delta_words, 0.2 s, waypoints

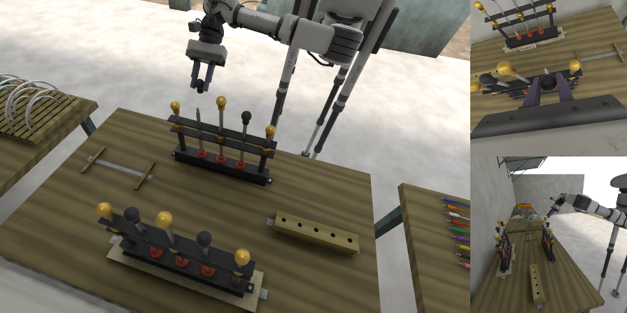R -85 417 603, -21 70 -69, -96 0 29, 29. Base. Camera 1556, 4 78 62, 100 -5 0

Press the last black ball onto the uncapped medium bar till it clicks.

R down 1 near 6 close 28 B500500500
